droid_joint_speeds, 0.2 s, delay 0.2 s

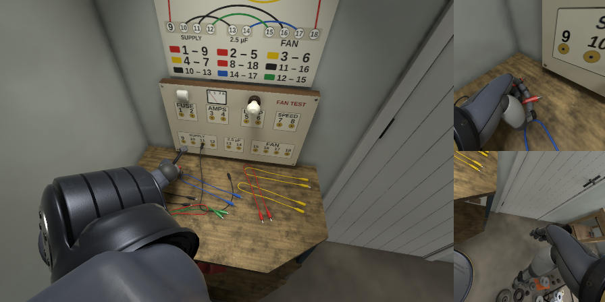R joints -9 4 -6 139 0 -100 1, 360 -192 160, -14 -6 -99, 98 10 -14, 96, tips 15 -12 123, 21 106 124, 4 106 125, -13 107 122, -28 104 102. L joints -27 32 24 88 -3 -50 109, 313 651 2, 46 8 -88, 19 -98 1, 1, tips 18 -35 106, 19 -57 107, 6 -44 66, -10 -40 58, -21 -40 53. Torso joints 816. Base. Head 49 46. Camera 103 62 729, 46 53 -72, 76 -65 0

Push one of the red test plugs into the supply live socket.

[0.00, 0.00, -0.01, 0.00, -0.01, 0.00, 0.00, 0.00, 0.000, 0.000, 0.000, 0.000, 0.000, 0.000, 0.000, 0.000, 0.000, 0.000, 0.000, 0.000, 0.000, 0.000, 0.000, 0.38, -0.02, 0.13, 0.17, 0.01, -0.85, 0.22, 1.00, 0.000, 0.000, 0.000, 0.000, 0.000, 0.000, 0.000, 0.000, 0.000, -0.005, -0.009, 0.001, 0.000, 0.000, 0.000, 0.000, 0.000, 0.000, 0.00, 0.00, 0.00]
